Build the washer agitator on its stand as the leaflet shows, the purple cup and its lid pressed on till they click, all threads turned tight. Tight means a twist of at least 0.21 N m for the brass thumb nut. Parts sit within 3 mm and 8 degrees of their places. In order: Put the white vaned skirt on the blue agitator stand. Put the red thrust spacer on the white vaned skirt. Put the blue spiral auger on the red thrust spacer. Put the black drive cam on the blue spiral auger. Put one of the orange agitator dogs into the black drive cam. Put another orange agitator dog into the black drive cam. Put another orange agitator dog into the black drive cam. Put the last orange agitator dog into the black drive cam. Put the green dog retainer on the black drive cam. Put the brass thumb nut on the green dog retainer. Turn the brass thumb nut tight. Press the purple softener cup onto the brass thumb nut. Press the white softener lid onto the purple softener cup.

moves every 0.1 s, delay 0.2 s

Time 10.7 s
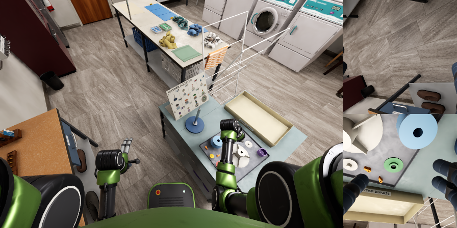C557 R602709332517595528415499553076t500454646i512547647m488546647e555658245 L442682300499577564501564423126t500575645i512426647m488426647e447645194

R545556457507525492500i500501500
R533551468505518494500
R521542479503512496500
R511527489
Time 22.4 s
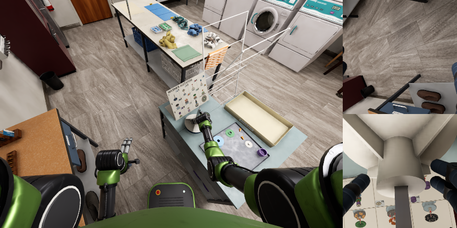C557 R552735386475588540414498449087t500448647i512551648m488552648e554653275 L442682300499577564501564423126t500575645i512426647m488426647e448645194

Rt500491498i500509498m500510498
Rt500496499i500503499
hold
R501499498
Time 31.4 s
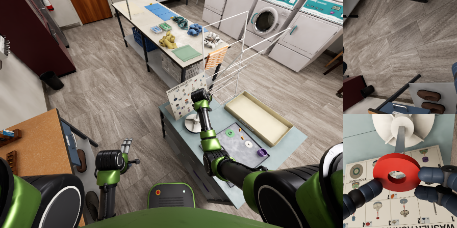C557 R551691387495597525410507456036t500472629i512527630m488523630e550651280 L442682300499577564501564423126t500575645i512426647m488426647e448645193

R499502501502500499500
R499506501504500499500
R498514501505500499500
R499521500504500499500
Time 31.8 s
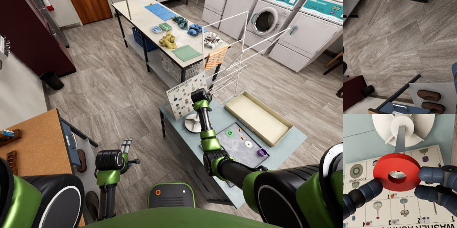C557 R551691387496596526410508456036t500472629i512528630m488524630e550651280 L442682300499577564501564423126t500575645i512426647m488426647e448645194

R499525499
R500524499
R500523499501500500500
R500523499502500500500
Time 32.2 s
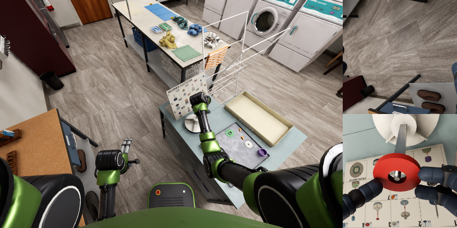C557 R551696388496595530410510457036t500472629i512528630m488524630e550651278 L442682300499577564501564423126t500575645i512426647m488426647e448645194

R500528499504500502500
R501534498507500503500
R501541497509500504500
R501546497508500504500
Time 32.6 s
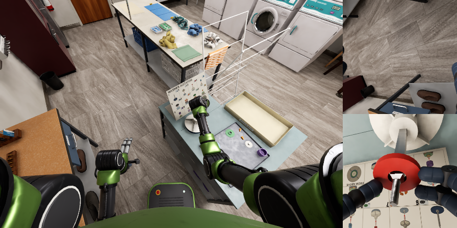C557 R551704388496595531410511457036t500472629i512528630m488524630e550652277 L442682300499577564501564423126t500575645i512426647m488426647e448645194

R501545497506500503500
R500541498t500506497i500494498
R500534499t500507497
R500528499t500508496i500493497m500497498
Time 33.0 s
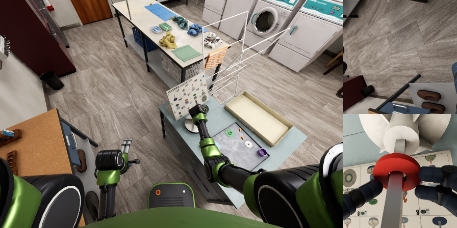C557 R551718388492592539410510458036t500472629i512528630m488524630e551653275 L442682300499577564501564423126t500575645i512426647m488426647e448645194

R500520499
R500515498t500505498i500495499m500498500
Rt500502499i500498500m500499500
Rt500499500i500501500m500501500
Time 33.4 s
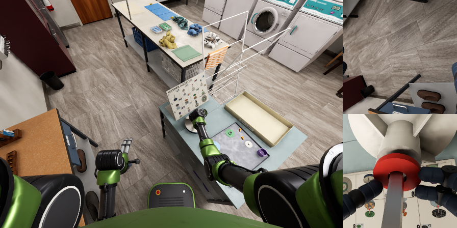C557 R551728388492591540410510458036t500473629i512528630m488524630e551652276 L442682300499577564501564423126t500575645i512426647m488426647e448645194

R500501499t500498500i500502500m500503500
Rt500496500i500503500m500504500
Rt500494502i500505503m500508500
Rt500493506i500506506m500510506
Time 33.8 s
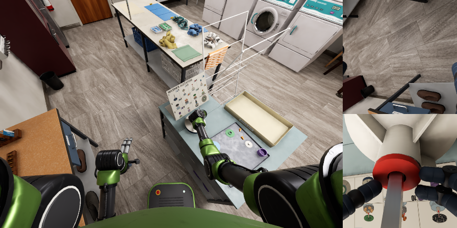C557 R551730388492591540410511458038t500471629i512529630m488524630e550652277 L442682300499577564501564423126t500575645i512426647m488426647e448645194

Ri500505505
Rm500505504
Rt500499501
hold
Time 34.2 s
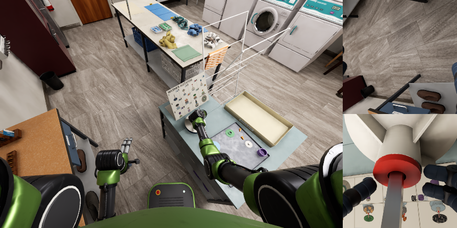C557 R551730388492591540410511458055t500463635i512536635m488535636e550652277 L442682300499577564501564423126t500575645i512426647m488426647e448645194

hold
hold
hold
R501499498
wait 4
R505497489500501500500
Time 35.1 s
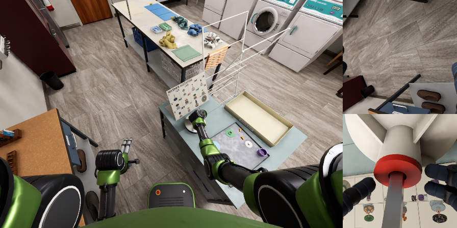C557 R551730388492591540410511458056t500463635i512536636m488536636e551652277 L442682300499577564501564423126t500575645i512426647m488426647e448645194

R511495478499503500500t500496506i500504506m500504506
R521493462496507500500t500488511i500513511m500513511
R529491451493513500500t500487509i500512509m500512509
R538490439490520500500t500489505i500509505m500509505
R547491431487526501500t500493502i500506502m500506502
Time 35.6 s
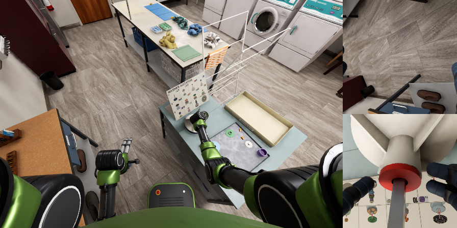C557 R554729382493592539409510460066t500458640i512541641m488541641e552654271 L442682300499577564501564423126t500575645i512426647m488426647e448645193

R555493427485530502500m500504501
R560496428484532503500
R562501433484530504500
R560507441486526504500
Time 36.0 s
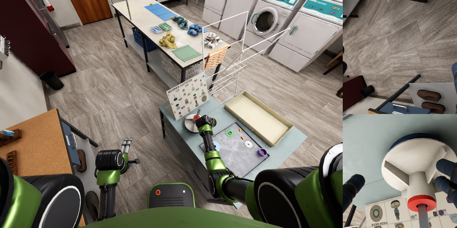C557 R567726363500596529402506483089t500447646i512552647m488552647e554657259 L442682300499577564501564423126t500575645i512426647m488426647e448645194

R550514455490519504500
R536519469493513502500
R521516483
hold
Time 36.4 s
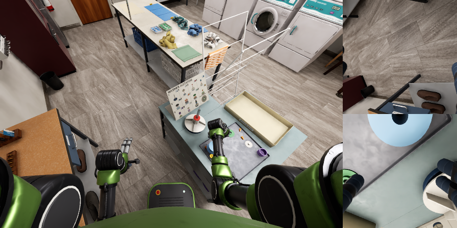C557 R586728343502599514401500511090t500446646i512553647m488553647e556657254 L442682300499577564501564423126t500575645i512426647m488426647e447645194

hold
hold
R500500499500500500500
hold
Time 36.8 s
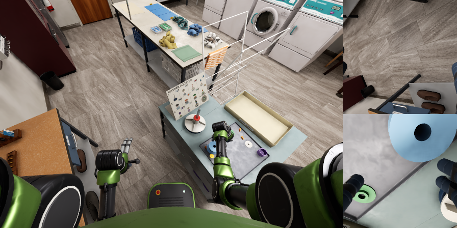C557 R591732339502599510401500517090t500446646i512553647m488553647e557657254 L442682300499577564501564423126t500575645i512426647m488426647e447645194

R499498498
R496493494500497500500
R492489488500492500500
R484490478500485500500
R477495470500479500500
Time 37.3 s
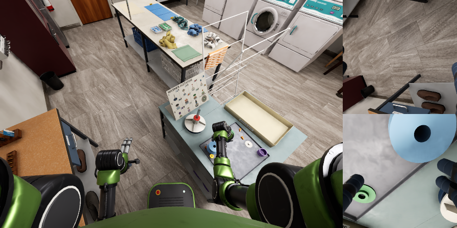C557 R591731338502599510401500516090t500446646i512553647m488553647e556657253 L442682300499577564501564423126t500575645i512426647m488426647e447645194

R476503468500480500500
R479508473500485500500
R486508482
R493505491
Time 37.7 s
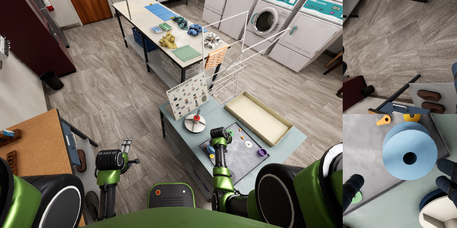C557 R585730330500599510400500496090t500446646i512553647m488553647e554658242 L442682300499577564501564423126t500575645i512426647m488426647e448645194

hold
hold
hold
hold
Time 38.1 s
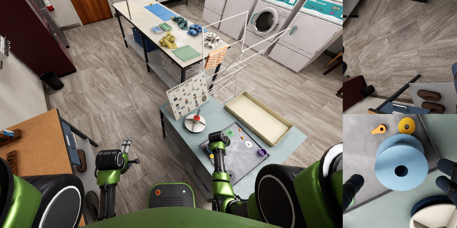C557 R582732327499599510400500492090t500446646i512553647m488553647e554658237 L442682300499577564501564423126t500575645i512426647m488426647e447645194

R499508502500495500500
R499516506500491500500
R499521508500491500500
R499521508
R499518506
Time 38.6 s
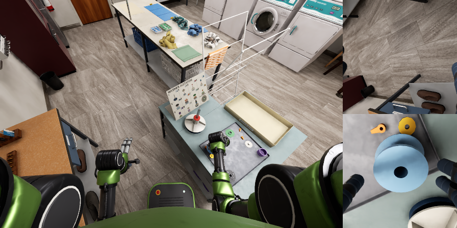C557 R582734328499600510401500488090t500446646i512553647m488553647e554658237 L442682300499577564501564423126t500575645i512426647m488426647e448645194

R499515503501499500500
hold
hold
R500501500
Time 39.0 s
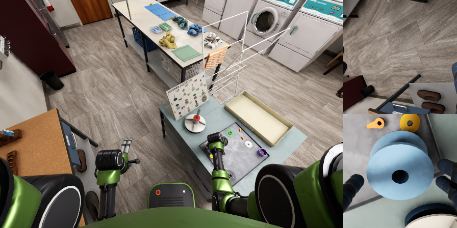C557 R581740330498600510401500483090t500446646i512553647m488553647e554658240 L442682300499577564501564423126t500575645i512426647m488426647e447645194

Rt500503500i500496500m500496500
Rt500504500
Ri500496500m500496500
Rt500504500i500496500m500496500
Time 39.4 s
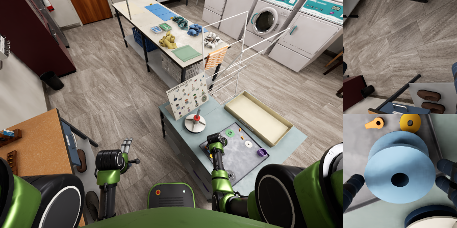C557 R581741330498599510402500483085t500448646i512550647m488550647e554658240 L442682300499577564501564423126t500575645i512426647m488426647e447645194

Rt500504500i500496500m500495500
Ri500495500
Rt500504500i500501500m500495498
Rt500504498i500501500m500495496
Rt500500499i500499500m500499500
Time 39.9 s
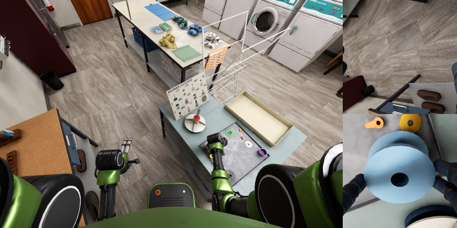C557 R581741330498599510401500483077t500452646i512547647m488545647e554658240 L442682300499577564501564423126t500575645i512426647m488426647e448645194

Rt500506500i500494500m500495501
Rt500512500i500489500m500490502
Rt500517499i500486499m500486500
hold
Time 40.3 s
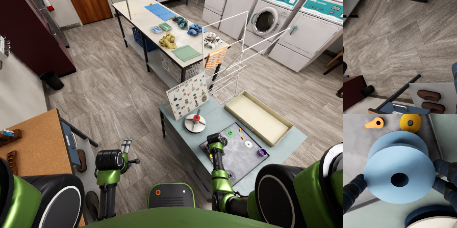C557 R581741330498599510401500483073t500454645i512546647m488543646e554658240 L442682300499577564501564423126t500575645i512426647m488426647e447645194

Rt500518498i500485499m500485497
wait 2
R500488499
R499475500
R498456502
R497441504500499500500
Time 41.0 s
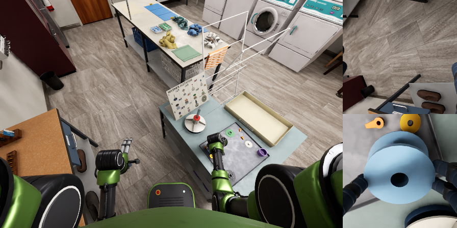C557 R581740330498599510401500483073t500454645i512545647m488543646e554658240 L442682300499577564501564423126t500575645i512426647m488426647e447645194

R494426510
R490416517500498500500
R486412527500498500500
R482412534500497500500
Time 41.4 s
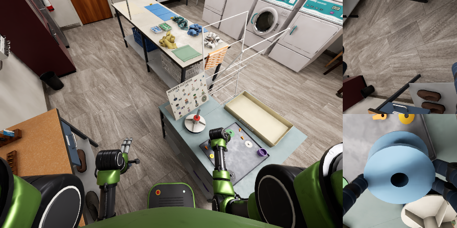C557 R580722332498599511402500482073t500454645i512545647m488543646e554658238 L442682300499577564501564423126t500575645i512426647m488426647e447645194

R477416542
R474420549500497501500
R470427556
R467432561500497501500
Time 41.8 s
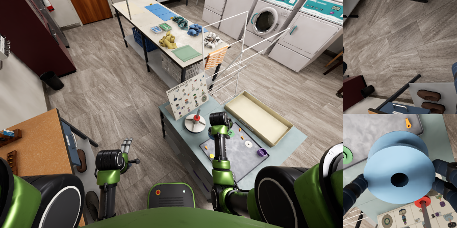C557 R575695343499599511402501479073t500454645i512545647m488543645e555658247 L442682300499577564501564423126t500575645i512426647m488426647e447645194

R464440566
R463448570500498500500
R462461572500498500500
R463476570
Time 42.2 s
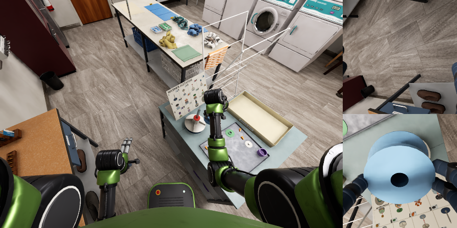C557 R565675362498599510403500477073t500454645i512545647m488543645e554654270 L442682300499577564501564423126t500575645i512426647m488426647e447645194

R470495555
R480509537
R489513518
R496509507
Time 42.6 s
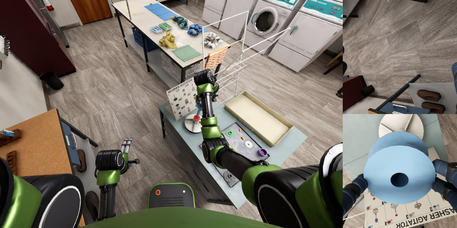C557 R553669384498600509403500475073t500454645i512545647m488543645e548643294 L442682300499577564501564423126t500575645i512426647m488426647e448645193

hold
hold
hold
hold
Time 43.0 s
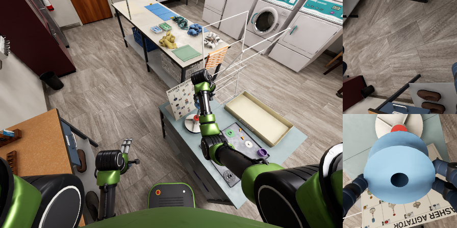C557 R552671386497599510403500475073t500454645i512545647m488543645e548643295 L442682300499577564501564423126t500575645i512426647m488426647e448645193

R500503499
R500507499
R500516498499499500500
R500522498
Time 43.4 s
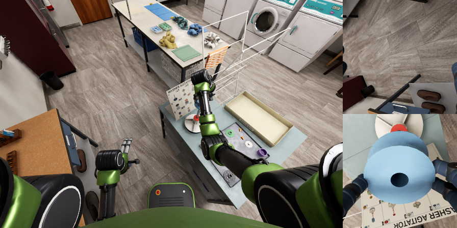C557 R552672386497599510403500475073t500454645i512545647m488543645e548643295 L442682300499577564501564423126t500575645i512426647m488426647e448645193

R500525498
R501523499
R500521499
R500521499
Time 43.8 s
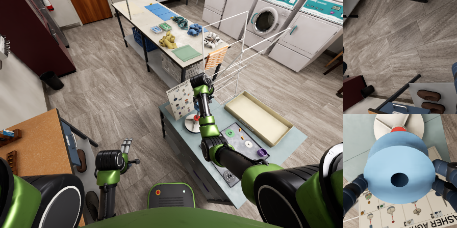C557 R552679386497600509403500474073t500454645i512545647m488543645e548644294 L442682300499577564501564423126t500575645i512426647m488426647e448645193

R500526499
R500532499
R500539498
R500543498
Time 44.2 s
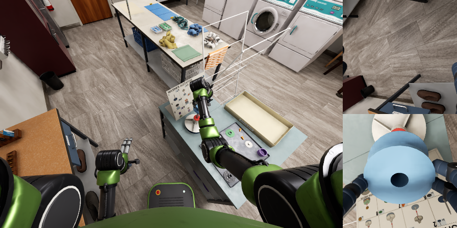C557 R552686386497600509403500474073t500454645i512545647m488543645e548644292 L442682300499577564501564423126t500575645i512426647m488426647e448645193

R500543499
R500538499501500500500
R500531499
R500524499
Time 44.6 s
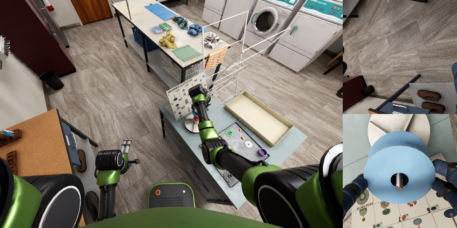C557 R552700386497600509403500474073t500454645i512545647m488543645e548645291 L442682300499577564501564423126t500575645i512426647m488426647e448645193

R500518499
R500514499t500514499i500489499m500489499
R500508499t500505500i500496500m500496500
Rt500499500i500501500m500501501
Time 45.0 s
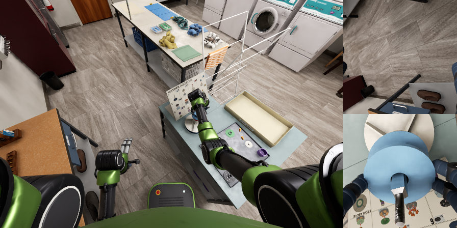C557 R552709386497600510403500474073t500454645i512545647m488543645e548645291 L442682300499577564501564423126t500575645i512426647m488426647e448645193

Rt500498500i500502500m500502501
Rt500497500i500503500m500503501
Rt500496500i500504500m500504500
R501500499t500494500i500506500m500506500
Ri500503500
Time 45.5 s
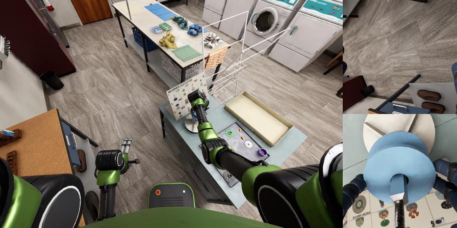C557 R552710387497599510403500475079t500452645i512548647m488546647e548645292 L442682300499577564501564423126t500575645i512426647m488426647e448645194

Rt500498500
hold
hold
hold
R500489498500501500500
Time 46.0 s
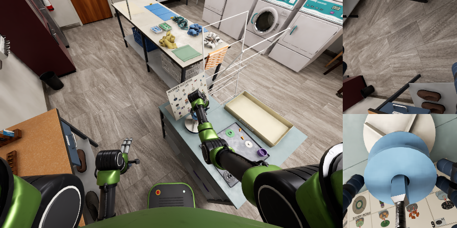C557 R552710387497599510403500475088t500447645i512552647m488551646e548645291 L442682300499577564501564423126t500575645i512426647m488426647e448645194

R502480495500503500500t500505500i500496500m500495500
R508473481500508500500t500513493i500489495m500488493
R515475464499513500500t500513493i500489495m500488493
R524485444499520500500t500514486i500487488m500486486
R531497429498526500500t500513489i500487487m500488489
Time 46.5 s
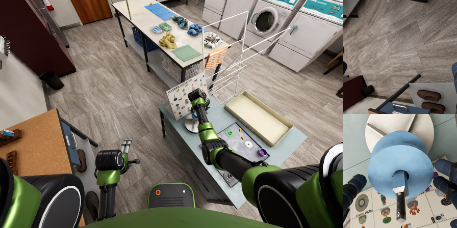C557 R553704384498599510402500479071t500455642i512545645m488543643e549647287 L442682300499577564501564423126t500575645i512426647m488426647e448645193

R535508421498532500500t500512492i500488490m500489492
R536516417497535500500t500511497i500490495m500490497
R536522417497538500500t500506499i500491498m500494499
R536526418498539500500t500506499i500494499m500495499
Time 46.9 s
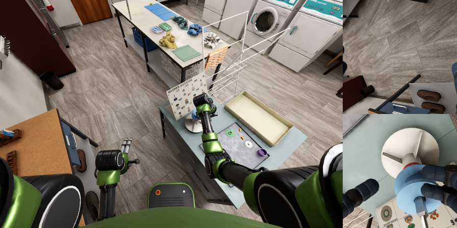C557 R561703366500600509400499502044t500469631i512530632m488530632e552653276 L442682300499577564501564423126t500575645i512426647m488426647e448645194

R535529418501539501500t500501500i500498500m500499500
R535531418504538501500t500504498i500499499m500497499
R534534418504538502500t500502500i500498500m500497500
R534535419503539502500t500503499i500498499m500498499
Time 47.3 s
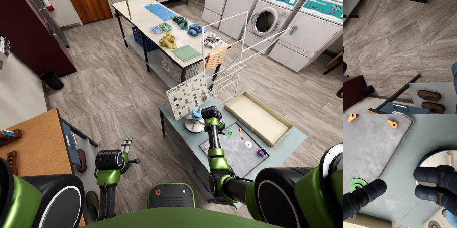C557 R572710341502600507409499542029t500477629i512523631m488523630e555657258 L442682300499577564501564423126t500575645i512426647m488426647e448645194

R534537421501540503500t500505498i500495499m500496499
R533540423498541503500t500501500i500499500m500499500
R533543425495541504500t500498501m500500501
R531545428492540504500t500497502i500501501
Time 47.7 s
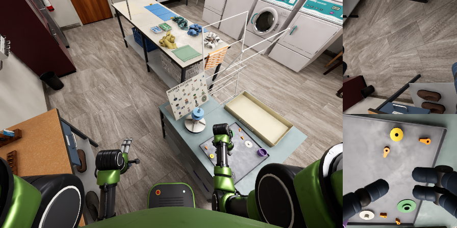C557 R583721316503599510434494575024t500480628i512521630m488521630e554658240 L442682301499577564501564423126t500575645i512426647m488426647e447645194

R529547433492535504500
R525548441494529503500
R519544455497520502500
R512537470498513501500
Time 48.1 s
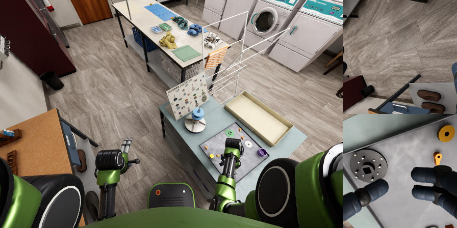C557 R594735293501600503472497596025t500479629i512520630m488520631e550657235 L442682300499577564501564423126t500575645i512426647m488426647e448645194

R506524484499507500500
hold
R501504497
hold
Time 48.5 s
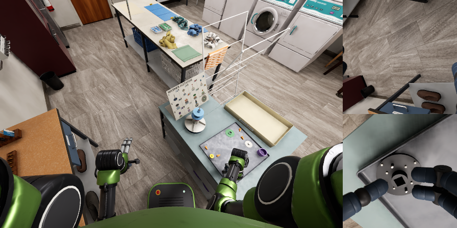C557 R599748282499600500491500600025t500478630i512521631m488520631e548657237 L442682300499577564501564423126t500575645i512426647m488426647e447645194

hold
hold
R503502501500493500500
R507505502500487500500
R510506502500481500500
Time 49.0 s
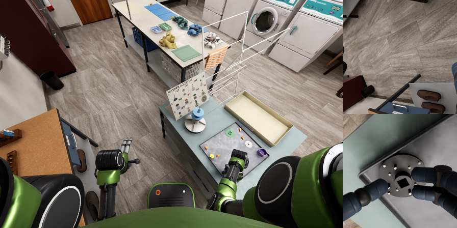C557 R599749281500600500492500600025t500478630i512521631m488520631e549657237 L442682300499577564501564423126t500575645i512426647m488426647e447645194

R512507502500478500500
R512508502500478500500
R511511502500480500500
R509514502500486499500
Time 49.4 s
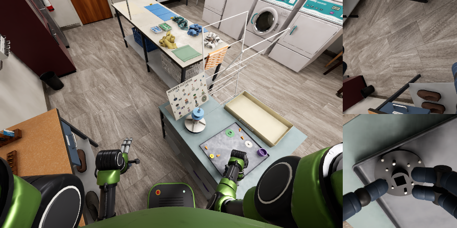C557 R602750281500600500476500597025t500478630i512521631m488520631e549657238 L442682300499577564501564423126t500575645i512426647m488426647e447645194

R506516502
R503516501
R502513500
R501509500
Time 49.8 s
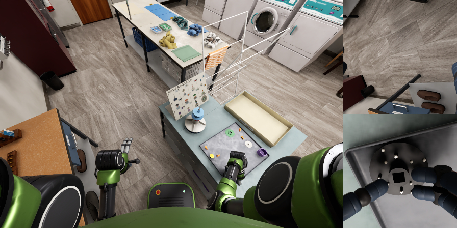C557 R605754282500600500459500591025t500478630i512521631m488520631e550658239 L442682300499577564501564423126t500575645i512426647m488426647e447645194

hold
hold
Ri500496500m500496500
Ri500495500m500495500
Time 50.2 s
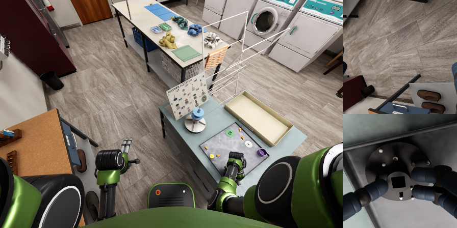C557 R605758282500600500458500591025t500478630i512521631m488520631e551658241 L442682300499577564501564423126t500575645i512426647m488426647e447645194

Ri500495500m500495500
Ri500495500m500495500
Ri500495500m500495500
Rt500502499i500500499m500499499
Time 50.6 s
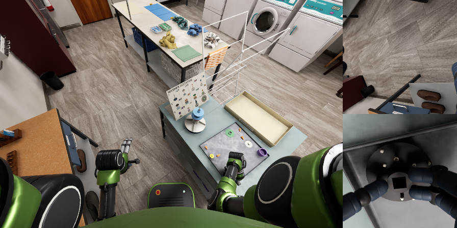C557 R605758282500600500458500591021t500478630i512517631m488516631e552658241 L442682300499577564501564423126t500575645i512426647m488426647e447645194

Rt500505498i500499499m500499499
Rt500508496i500498498m500498498
Ri500496498m500496498
R500499500i500495498m500495498
